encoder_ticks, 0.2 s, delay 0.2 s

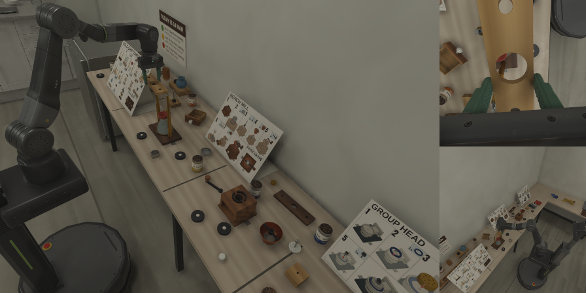R joints -14 39 61 0 81 114, 637 79 346, 0 -1 -100, -99 16 0, 57. Torso joints 530. Base. Camera 3 -1037 982, 55 54 -64, 73 -68 7
1886,2488,2737,2045,2970,3342,57,530,0,0,2048

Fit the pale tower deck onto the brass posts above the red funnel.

1880,2566,2617,2045,3007,3347,47,530,0,0,2048
